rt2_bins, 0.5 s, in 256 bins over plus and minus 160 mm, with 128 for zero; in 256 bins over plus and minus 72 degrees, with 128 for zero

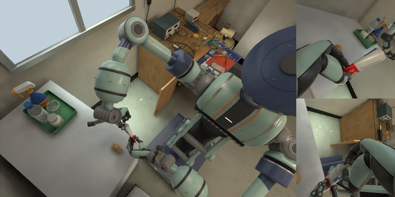R 405 -329 1033, -2 49 -87, -72 -62 -33, 2, tips 18 34 106, 20 56 108, 7 45 63, -10 43 56. L 414 -270 950, -41 -81 -41, -91 36 20, 7, tips 15 -35 125, 21 -57 126, 4 -56 124, -12 -52 122. Camera 557 -120 1785, -39 -27 -88, -68 72 8

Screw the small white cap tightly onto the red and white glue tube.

0 129 129 128 121 151 84 255 130 128 128 128 128 128 128 128 128 128 128 128 128 128 128 128 128 128 255 128 128 128 128 128 128 128 128 128 128 128 128
